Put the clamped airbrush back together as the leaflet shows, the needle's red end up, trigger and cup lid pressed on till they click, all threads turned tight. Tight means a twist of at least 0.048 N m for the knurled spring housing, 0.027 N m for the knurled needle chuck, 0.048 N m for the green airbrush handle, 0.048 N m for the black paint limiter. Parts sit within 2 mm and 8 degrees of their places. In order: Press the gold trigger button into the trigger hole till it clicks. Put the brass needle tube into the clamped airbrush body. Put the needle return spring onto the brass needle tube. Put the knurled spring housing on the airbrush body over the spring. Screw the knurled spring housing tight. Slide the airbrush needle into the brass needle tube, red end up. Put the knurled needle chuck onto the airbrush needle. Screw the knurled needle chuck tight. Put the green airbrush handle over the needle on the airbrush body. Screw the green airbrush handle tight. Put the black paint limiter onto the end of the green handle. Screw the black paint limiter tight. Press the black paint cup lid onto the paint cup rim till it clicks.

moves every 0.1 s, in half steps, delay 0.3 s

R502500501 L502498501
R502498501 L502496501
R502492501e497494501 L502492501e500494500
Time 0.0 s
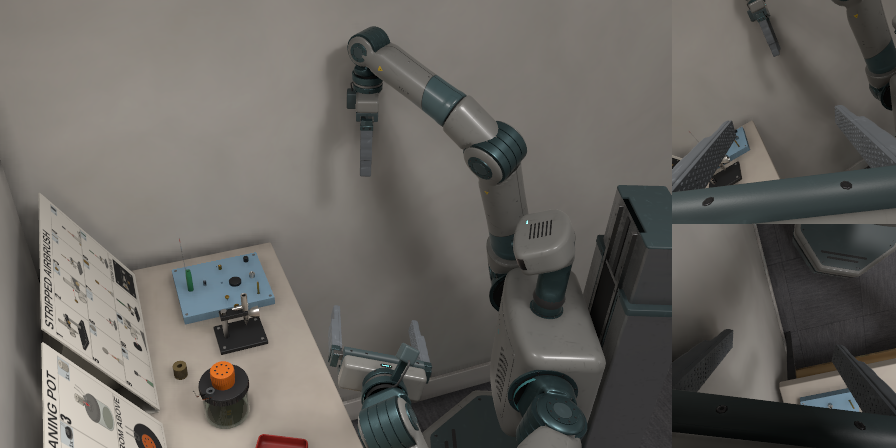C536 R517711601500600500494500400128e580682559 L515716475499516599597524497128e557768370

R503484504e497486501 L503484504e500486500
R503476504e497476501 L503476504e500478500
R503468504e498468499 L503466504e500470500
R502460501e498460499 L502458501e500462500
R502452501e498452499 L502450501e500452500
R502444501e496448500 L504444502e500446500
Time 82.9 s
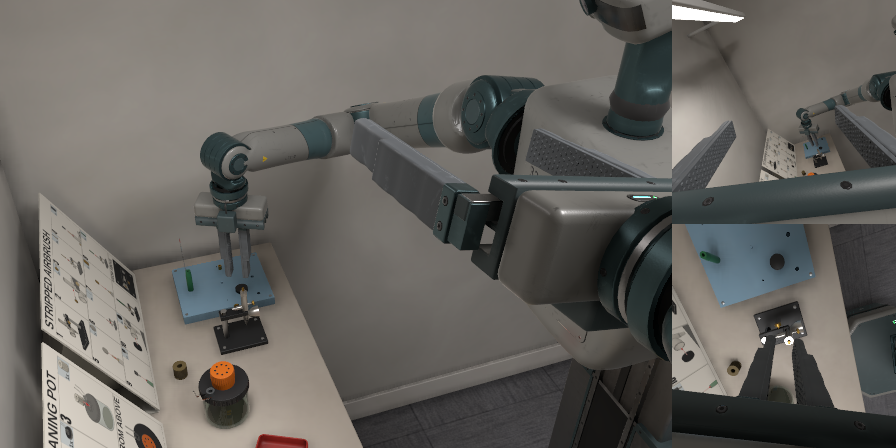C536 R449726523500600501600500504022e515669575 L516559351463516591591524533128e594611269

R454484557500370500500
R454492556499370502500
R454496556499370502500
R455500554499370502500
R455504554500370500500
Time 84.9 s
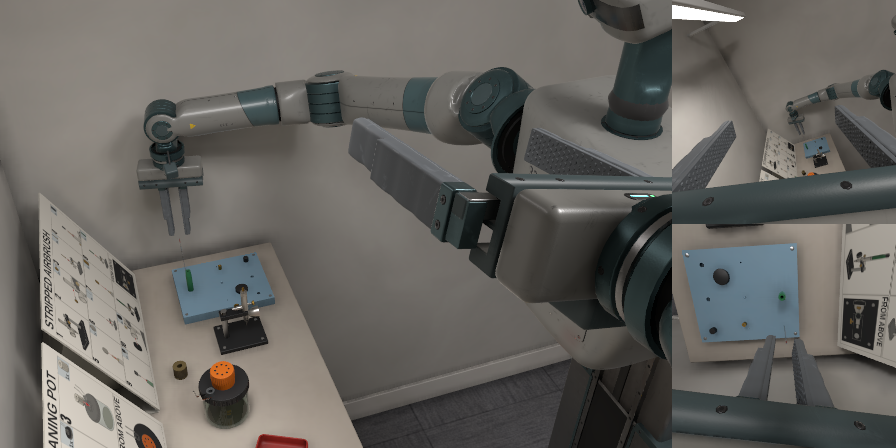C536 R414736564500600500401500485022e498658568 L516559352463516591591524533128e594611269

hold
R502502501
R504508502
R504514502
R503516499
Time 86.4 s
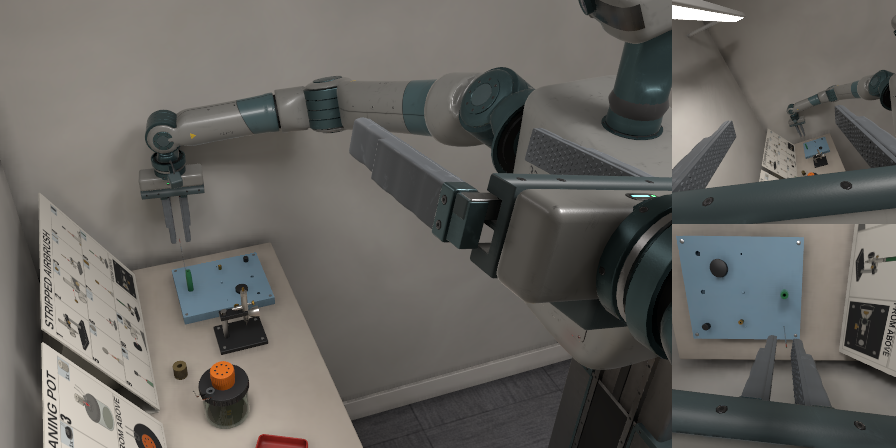C536 R414740565500600500402500482018e498660568 L516559352463516591591524533128e594611269

hold
R503498499500500500497
hold
R503496499500500500497
hold
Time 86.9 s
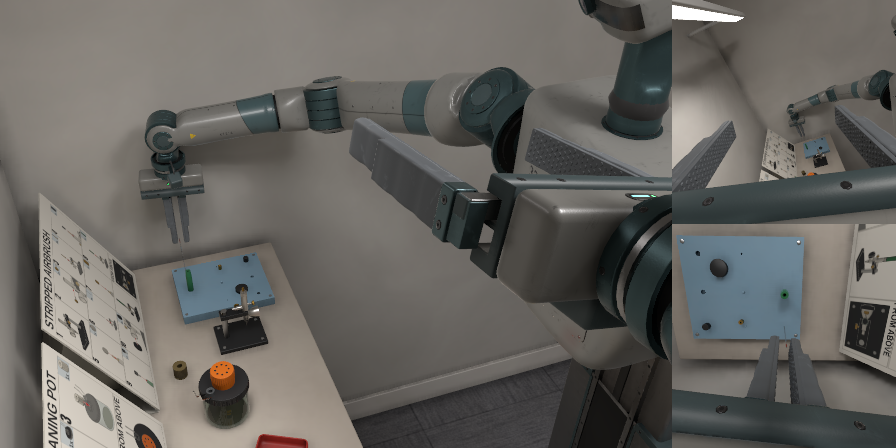C536 R414740565500600500402500482010e498660568 L516559352463516591591524533128e594611269

R502496501500500500497
hold
hold
hold
R503490499
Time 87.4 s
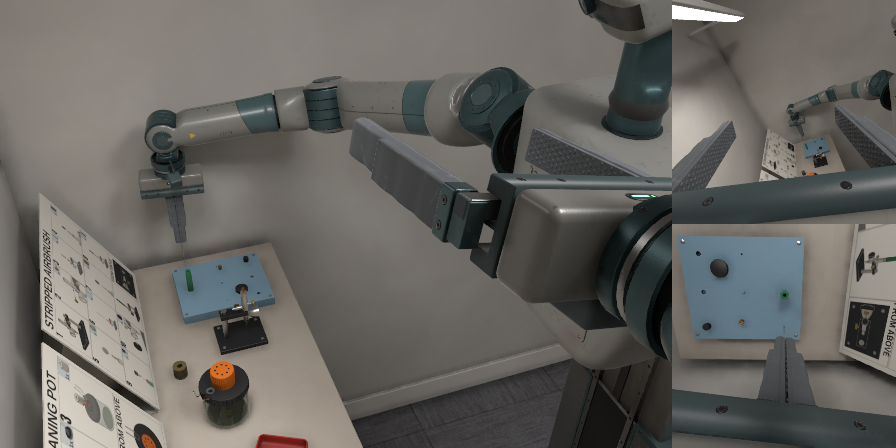C536 R414740565500600500402500482000e498660568 L516559352463516591591524533128e594611269

R503480499
R503468499
R503458499
R504436496499502502500
R511410492500504500500
R524390478500506500500
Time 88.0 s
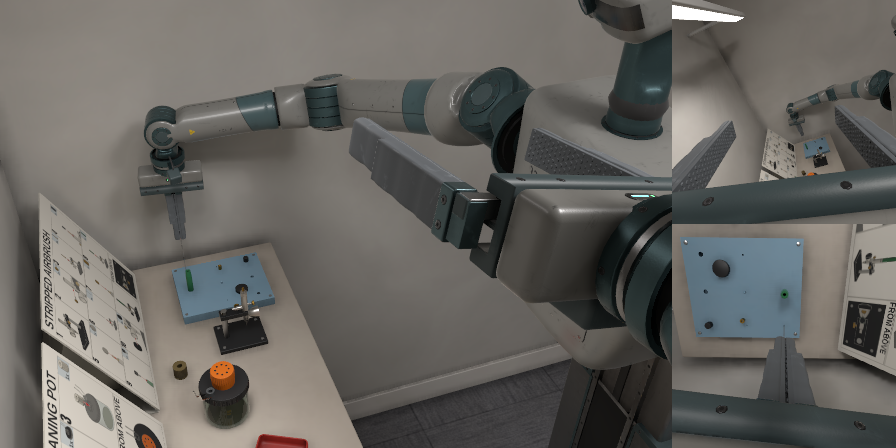C536 R414736565500600500402500482000e498658569 L516559352463516591591524533128e594611269

R540382460500510500500
R557388439498512499500
R570398423498514499500
R579412412498516499500
R587426405498516499500
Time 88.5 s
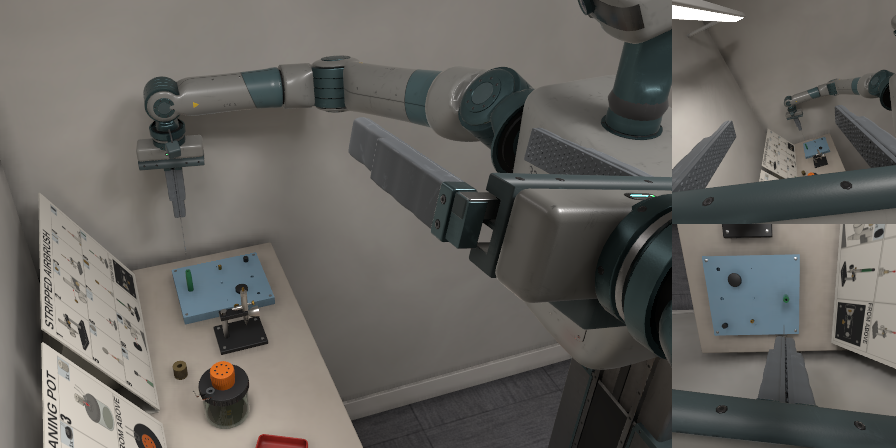C536 R418716559499600500401499487000e503649575 L516559352463516591591524533128e594611269

R593440399498516499500
R597452394496516498500
R599462391496516498500
R599474391497514496500
R590490400497512496500
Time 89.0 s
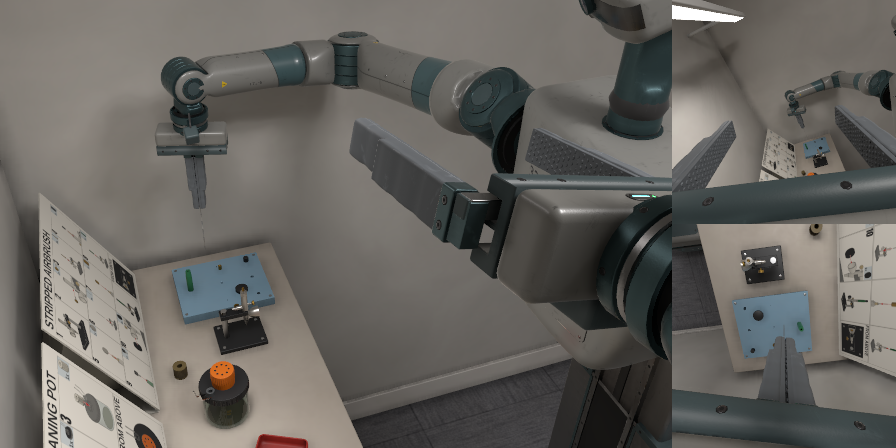C536 R435702540498600500400498498000e510641581 L516559352463516591591524533128e594612269

R576506415
R554522442496506498500
R532530467
R515526487498502499500
R507518495
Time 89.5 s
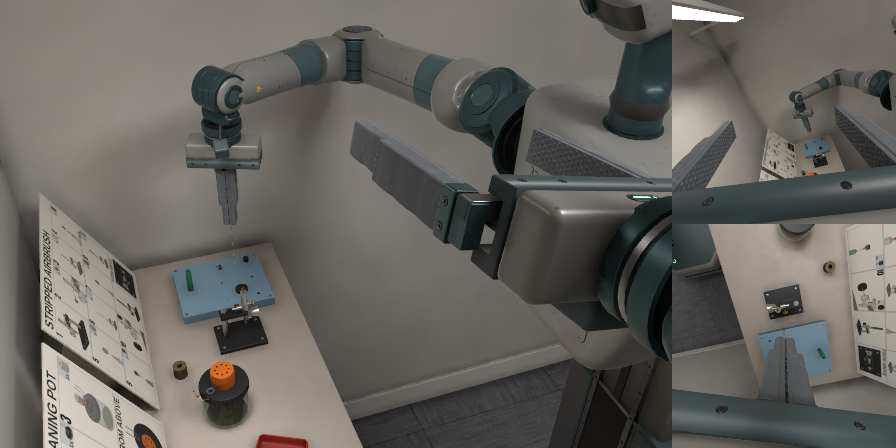C536 R451700522499600500400499505000e511640582 L516559351463516591591524533128e594612269

hold
hold
hold
R502500501
hold
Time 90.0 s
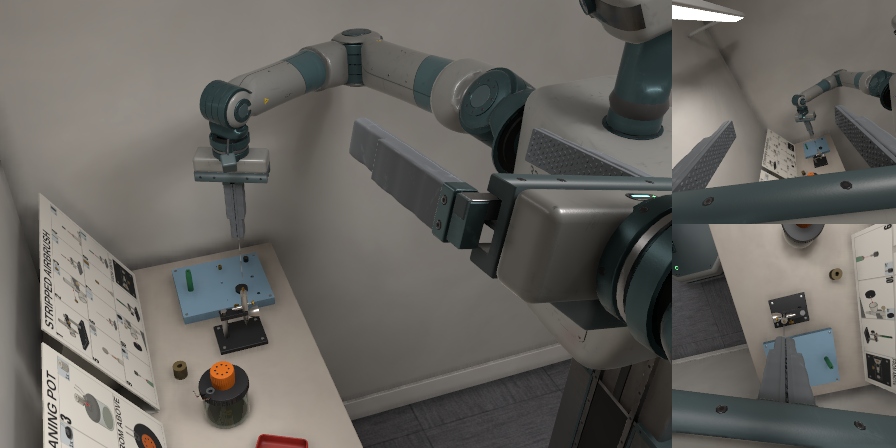C536 R452704520500600499400500506000e511641582 L516559351463516591591524533128e594611269

hold
R502498501
hold
R502500501
R500504500
R500508500
R503512499
R503512499
R503510499
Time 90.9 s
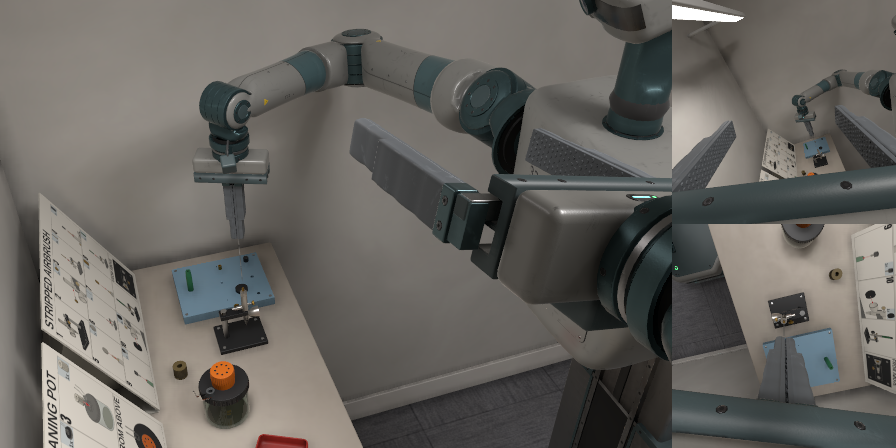C536 R452705520500600499400500506000e511642582 L516559351463516591591524533128e594611269

R502508501
hold
R504504502
hold
R503502499
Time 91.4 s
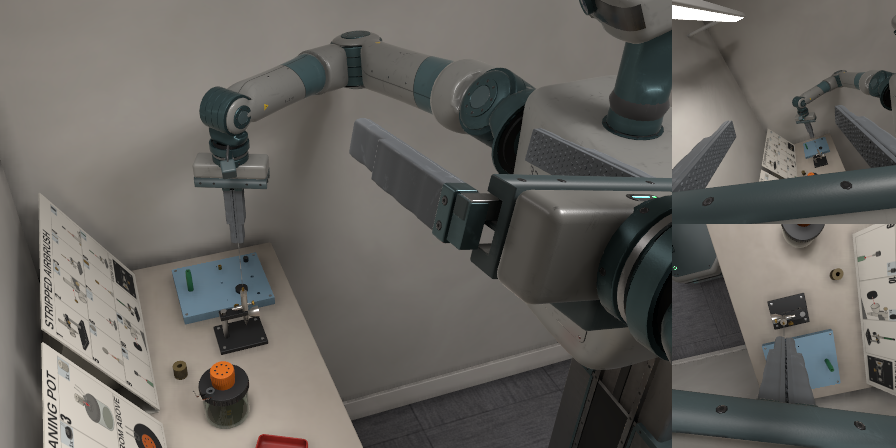C536 R452707520500600499400500506000e511642582 L516559351463516591591524533128e594611269

R503502499
R503504499
R502504501
hold
R502502501
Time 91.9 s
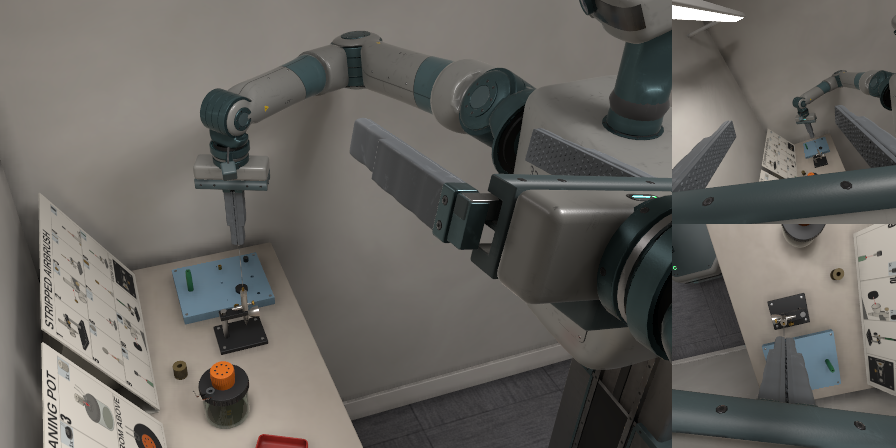C536 R452708520500600499400500506000e511643582 L516559351463516591591524533128e594611269

R502502501
R502504501
R502504501
R502504501
hold
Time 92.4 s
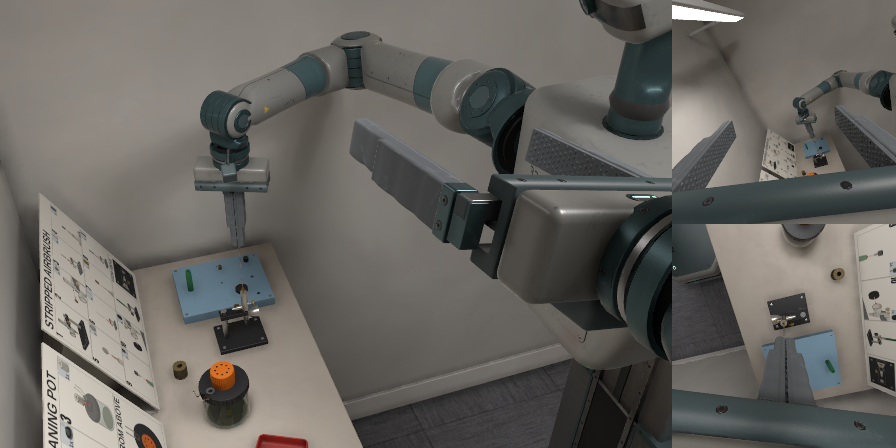C536 R452709520500600499400500506000e511643582 L516559351463516591591524533128e594611269

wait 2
R503500499
R503504499
R503508499
R504512500
R504512502
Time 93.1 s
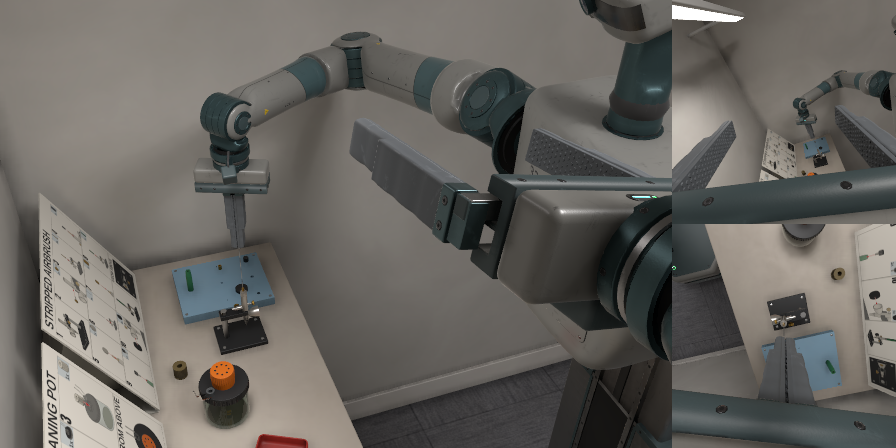C536 R452709520500600499400500506000e511643582 L516559351463516591591524533128e594611269

R502514501
R502514501
R503514499
R503514499
R503512499
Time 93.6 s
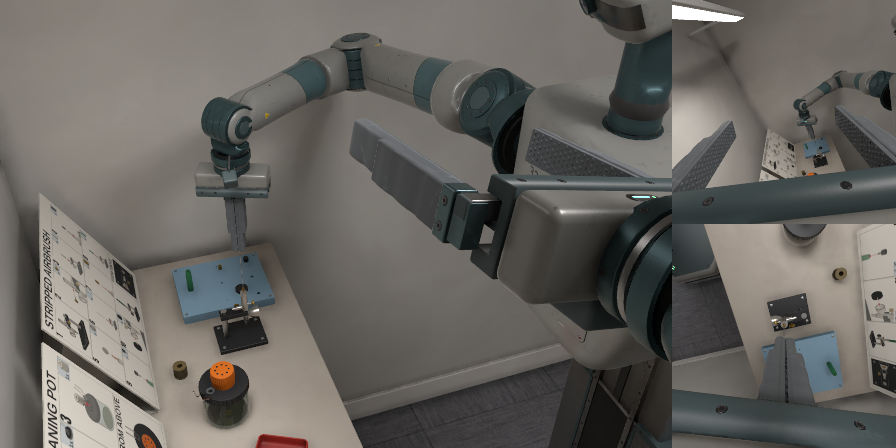C536 R452712520500600499400500506000e511644582 L516559351463516591591524533128e594611269

R502512501
R502514501
R502514501
R502514501
R502514501
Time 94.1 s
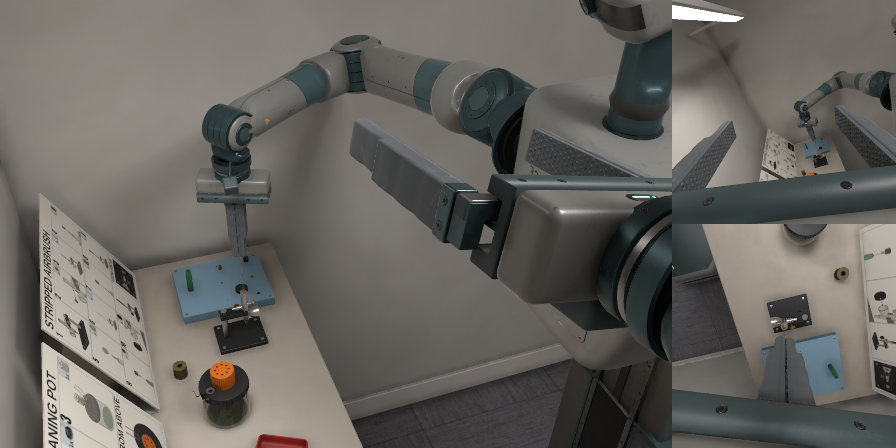C536 R452715520500600499400500506000e511645582 L516559351463516591591524533128e594611269

R502514501
R503514499
R503514499
R503514499
R502514501
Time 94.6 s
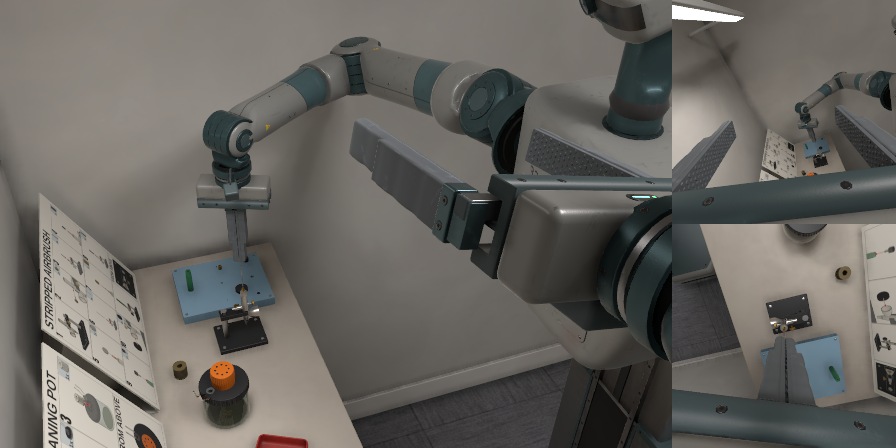C536 R452718520500600499400500506000e511646581 L516559351463516591591524533128e594611269

R502514501
R502514501
R502514501
R502512501
R502512501
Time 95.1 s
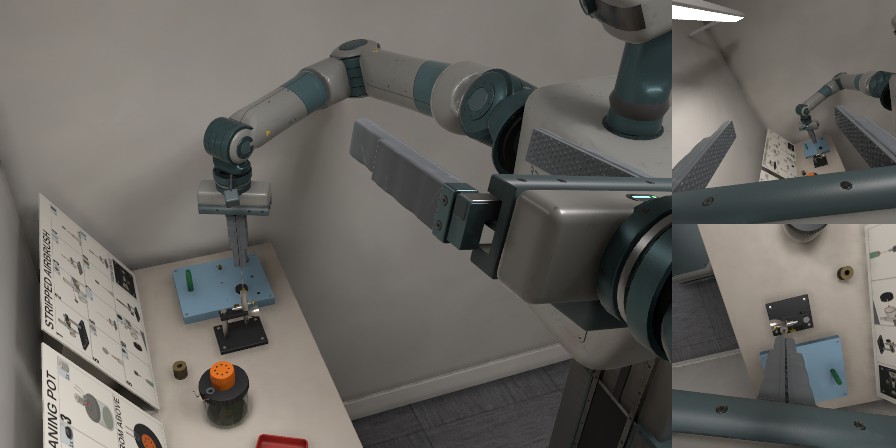C536 R452722520500600499400500506000e511647581 L516559351463516591591524533128e594611269

R503512499
R503514499
R502514501
R502514501
R502514501
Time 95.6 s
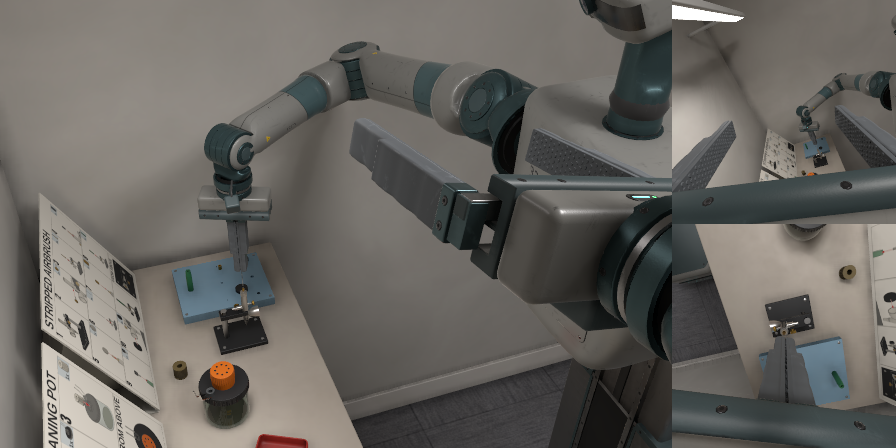C536 R452725520500600499400500506000e512648581 L516559351463516591591524533128e594611269

R502514501
R502514501
R503514499
R503514499
R503514499
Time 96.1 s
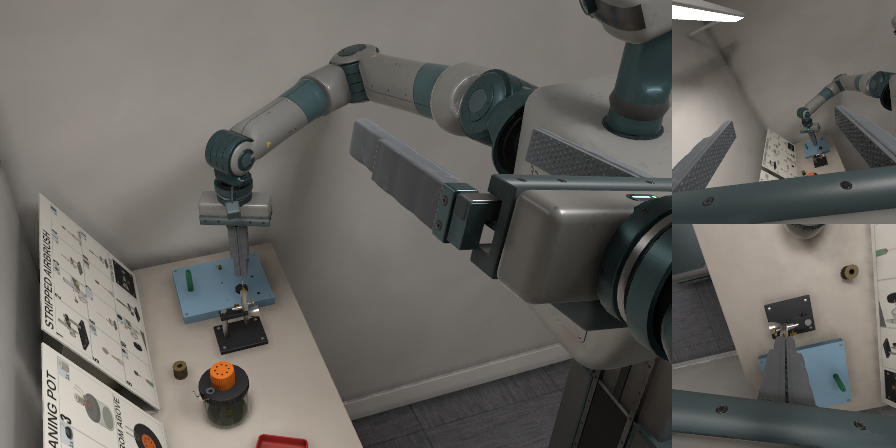C536 R452728520500600499400500506000e512650581 L516559351463516591591524533128e594611269

R502514501
R502514501
R502510501
R502508501
hold
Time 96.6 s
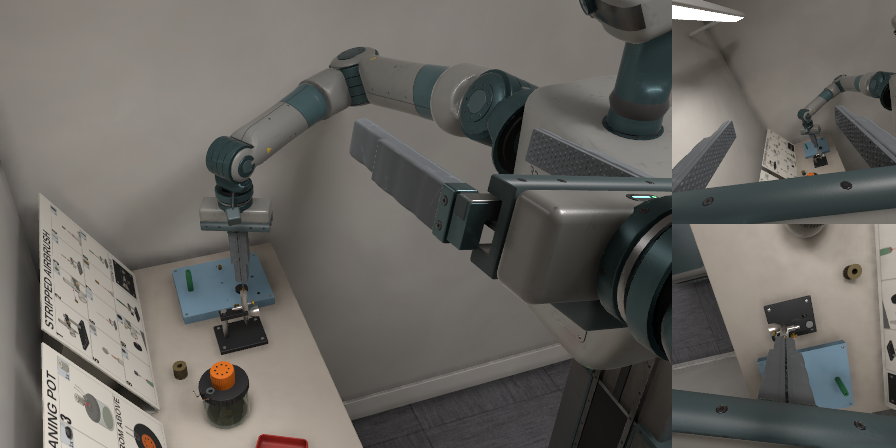C536 R452731520500600499400500506000e512651580 L516559351463516591591524533128e594611269

hold
hold
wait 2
R502500501500500500514
hold
hold
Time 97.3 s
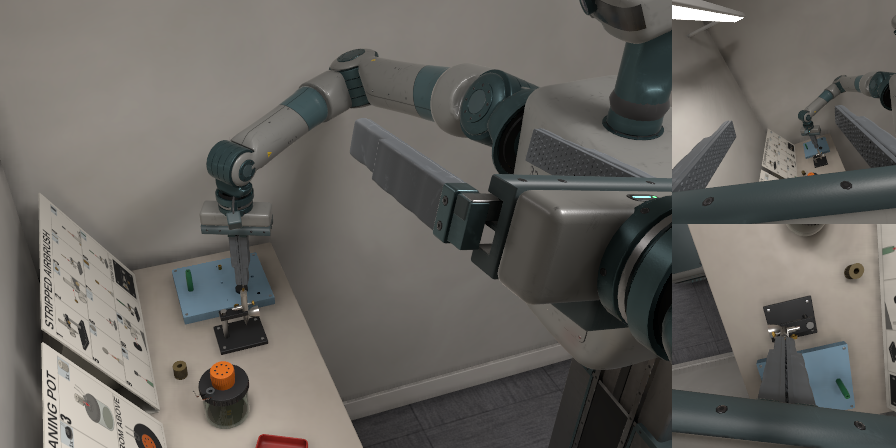C536 R452732520500600499400500506000e512651580 L516559351463516591591524533128e594611269

hold
R501490503
R499474511500496500500
R489472530500488500500
R476484562500478500503
R466510590500464500504
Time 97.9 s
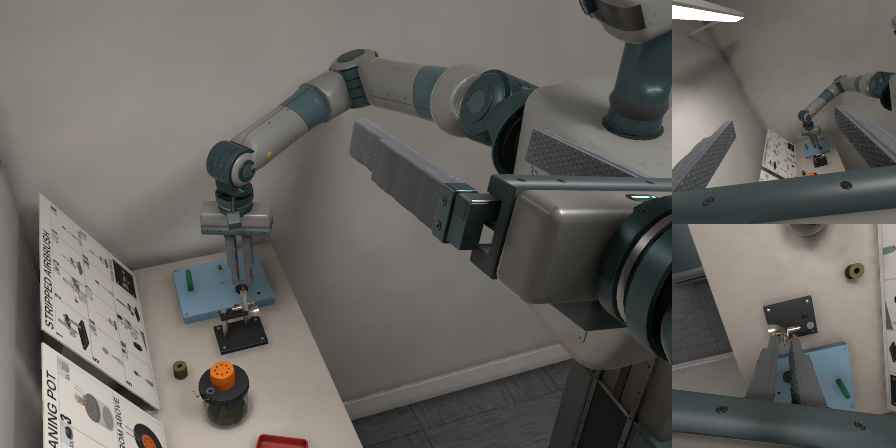C536 R452732520500600499400500506014e512651580 L516559351463516591591524533128e594612269

R458532611500452500500
R454552620502444501500
R453562622502438501500
R454570620502434501504
R455576618501434503500
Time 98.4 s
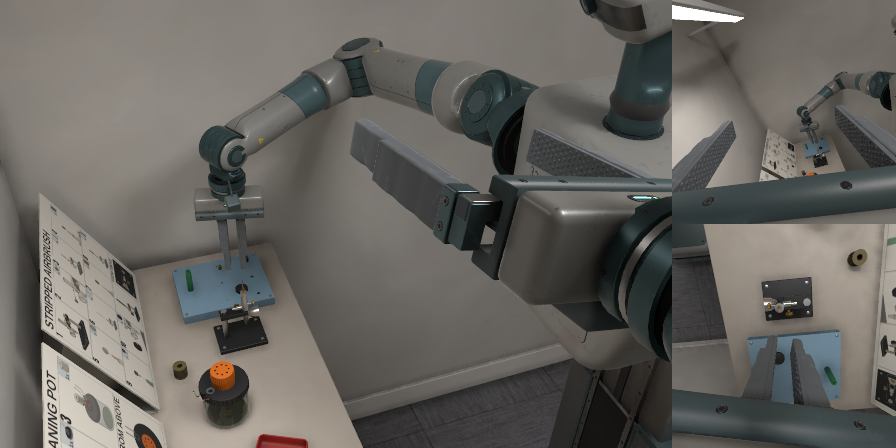C536 R446733534500600499401500485018e514646583 L516559351463516591591524533128e594612269

R457582613501438503500
R460588607502444501500
R468584587504454502500
R479574561504468502500
R488554532
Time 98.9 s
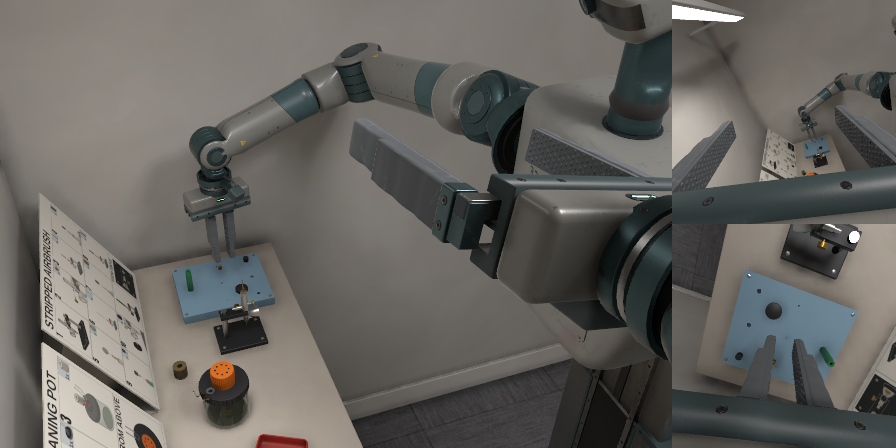C536 R437748558501600499417500444022e513652580 L516559352463516591591524533128e594611269

R496530513
R500512504
hold
hold
hold
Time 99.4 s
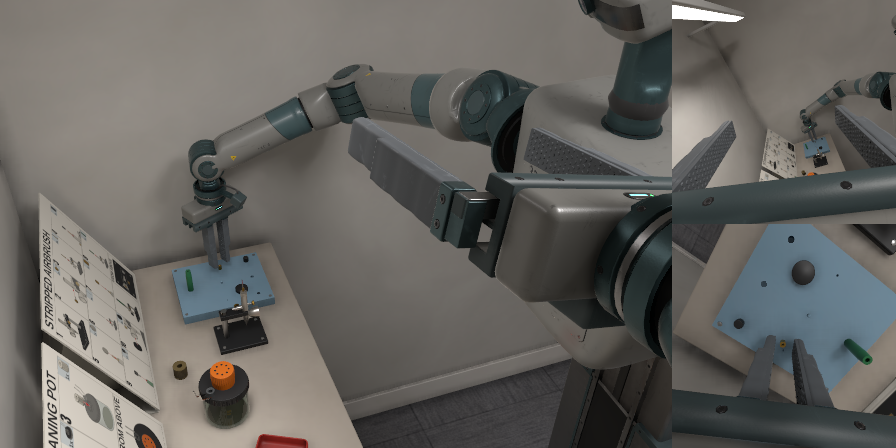C536 R433760568501600500428500430022e510659577 L516559352463516591591524533128e594611269

R500504500499498502500
R500510500
R502516501
R502516501
R502514501
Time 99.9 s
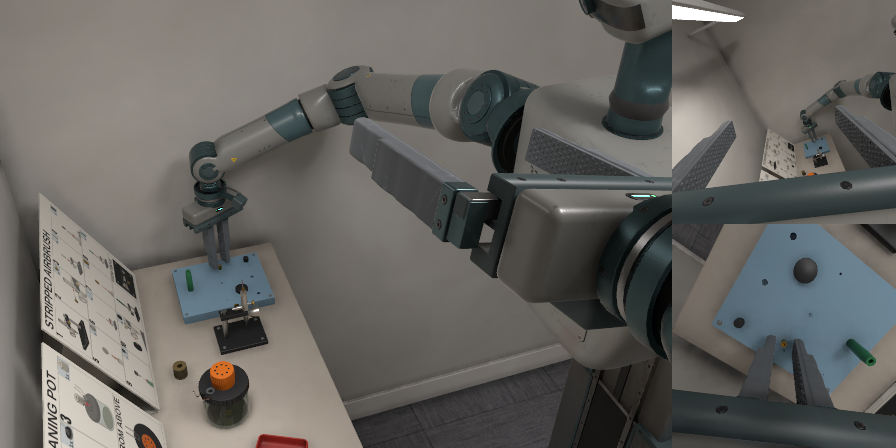C536 R433761568500600500429500430022e510659577 L516559352463516591591524533128e594612269

R502510501
R503506499
hold
hold
R502498501500500500478
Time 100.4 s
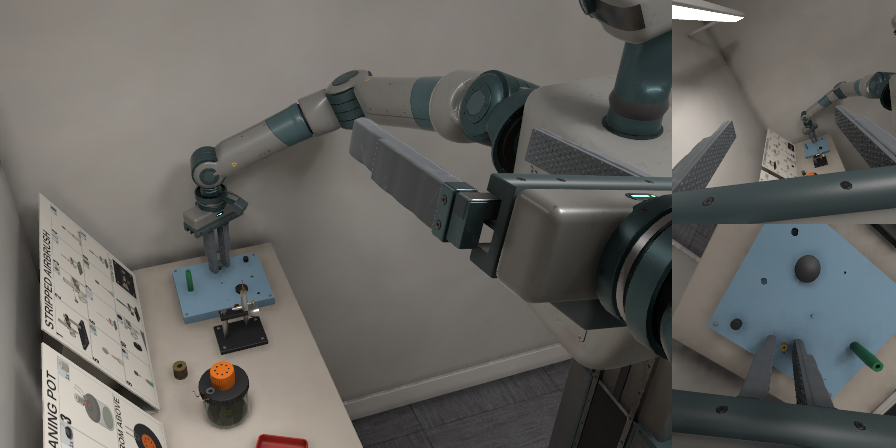C536 R432764569500600500429500430022e510661576 L516559352463516591591524533128e594611269

hold
hold
hold
hold
hold
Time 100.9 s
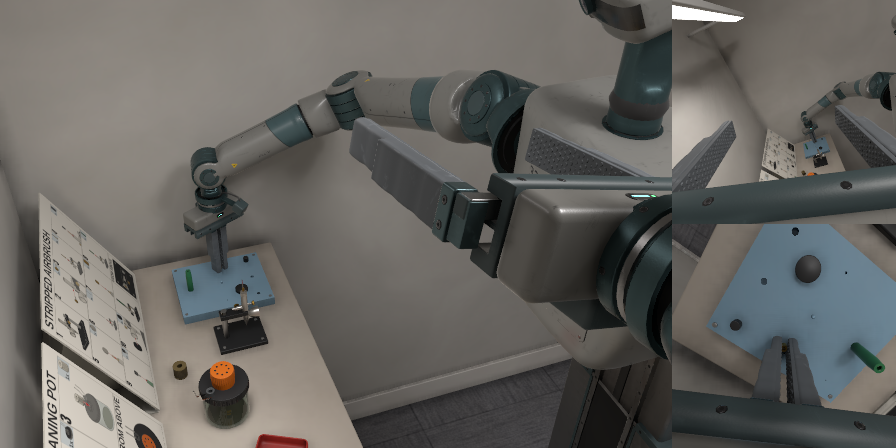C536 R432764569500600500429500430007e510661576 L516559352463516591591524533128e594611269

R503474499
R504450496500498500500
R511422479500490500500
R520410454500482500500
R530404430500474500500
R537406411498468499500
R542412398498462499500
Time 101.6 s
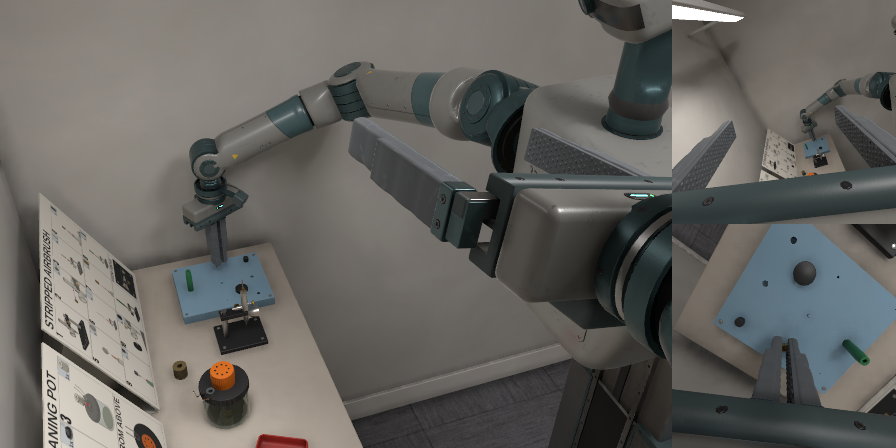C536 R433754566499600500432500427007e512655579 L516559352463516591591524533128e594611269

R545416391499458497500
R547422387499454497500
R548428385499454497500
R550434382498456499500
R548440381498460499500
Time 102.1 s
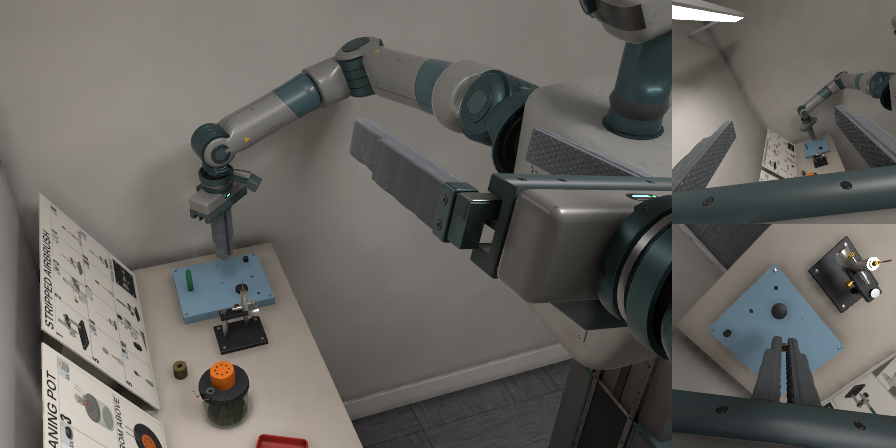C536 R441737546500600501453500412007e514646583 L516559352463516591591524533128e594612269

R546456389498468499500
R538472405500476500500
R528494436500484500500
R516510463
R508516484
